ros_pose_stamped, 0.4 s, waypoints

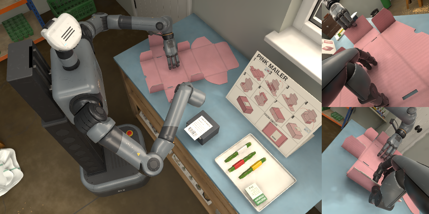R 495 -30 60, 0 15 -99, -4 99 15, 0, tips 18 32 108, 24 52 109, 6 44 75, -13 40 67. L 494 254 18, 1 0 -100, -3 100 0, 80, tips 17 2 123, 28 -95 124, 6 -94 124, -17 -95 121. Base. Camera 279 -788 1288, 6 51 -86, 97 -24 -7
right_pose: {position: {x: 0.4949, y: -0.0296, z: 0.0596}, orientation: {x: -0.019, y: 0.997, z: 0.074, w: 0.002}}
right_gripper: {position: 0.0000}
right_thumb: {thumb_x: 0.0178, thumb_y: 0.0324, thumb_z: 0.1080}
right_index: {index_x: 0.0243, index_y: 0.0518, index_z: 0.1094}
right_middle: {middle_x: 0.0056, middle_y: 0.0439, middle_z: 0.0748}
right_ring: {ring_x: -0.0131, ring_y: 0.0405, ring_z: 0.0666}
left_pose: {position: {x: 0.4935, y: 0.2543, z: 0.0180}, orientation: {x: -0.016, y: 1.000, z: 0.001, w: 0.003}}
left_gripper: {position: 0.0795}
left_thumb: {thumb_x: 0.0165, thumb_y: 0.0018, thumb_z: 0.1232}
left_index: {index_x: 0.0280, index_y: -0.0948, index_z: 0.1245}
left_middle: {middle_x: 0.0056, middle_y: -0.0937, middle_z: 0.1236}
left_ring: {ring_x: -0.0169, ring_y: -0.0953, ring_z: 0.1208}
base: {forward: 0.0000, left: 0.0000, turn_left: 0.000}

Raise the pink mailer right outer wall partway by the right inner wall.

right_pose: {position: {x: 0.4958, y: -0.0143, z: 0.0877}, orientation: {x: -0.019, y: 0.999, z: 0.051, w: 0.004}}
right_gripper: {position: 0.0003}
right_thumb: {thumb_x: 0.0186, thumb_y: 0.0453, thumb_z: 0.1016}
right_index: {index_x: 0.0233, index_y: 0.0396, index_z: 0.1002}
right_middle: {middle_x: 0.0056, middle_y: 0.0439, middle_z: 0.0718}
right_ring: {ring_x: -0.0131, ring_y: 0.0405, ring_z: 0.0636}
left_pose: {position: {x: 0.4934, y: 0.2563, z: 0.0090}, orientation: {x: -0.019, y: 1.000, z: 0.014, w: -0.003}}
left_gripper: {position: 0.0822}
left_thumb: {thumb_x: 0.0163, thumb_y: 0.0020, thumb_z: 0.1231}
left_index: {index_x: 0.0280, index_y: -0.0950, index_z: 0.1244}
left_middle: {middle_x: 0.0056, middle_y: -0.0977, middle_z: 0.1266}
left_ring: {ring_x: -0.0172, ring_y: -0.0953, ring_z: 0.1208}
